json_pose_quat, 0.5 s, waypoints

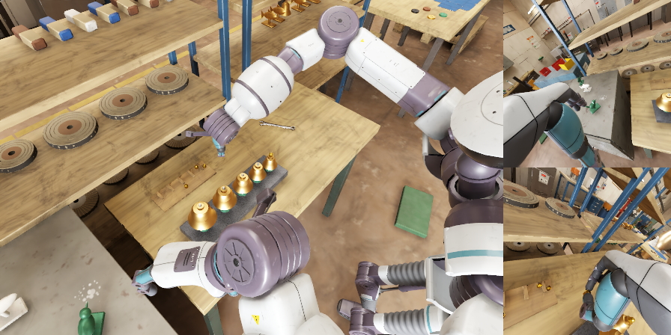R 785 -152 162, 1 -1 -100, 28 -96 1, 0, tips 24 42 133, 27 70 136, 9 56 78. L 593 399 436, 0 -1 -100, -97 -24 0, 119, tips 21 14 152, 30 -130 154, 6 -130 154. Base. Camera 445 544 992, 20 -61 -77, -94 -34 3
{"right": {"position": [0.785, -0.152, 0.162], "rotation": [0.004, 0.990, 0.139, 0.003], "gripper": 0.000, "thumb": [0.024, 0.042, 0.133], "index": [0.027, 0.070, 0.136], "middle": [0.009, 0.056, 0.078]}, "left": {"position": [0.593, 0.399, 0.436], "rotation": [0.003, 0.788, -0.615, 0.004], "gripper": 0.119, "thumb": [0.021, 0.014, 0.152], "index": [0.030, -0.130, 0.154], "middle": [0.006, -0.130, 0.154]}, "base": [0.000, 0.000, 0.000]}

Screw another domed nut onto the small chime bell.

{"right": {"position": [0.734, -0.157, 0.160], "rotation": [0.002, 0.908, 0.419, 0.002], "thumb": [0.025, 0.051, 0.129], "index": [0.029, 0.061, 0.131]}, "left": {"position": [0.593, 0.399, 0.437], "rotation": [0.002, 0.789, -0.615, 0.004]}}
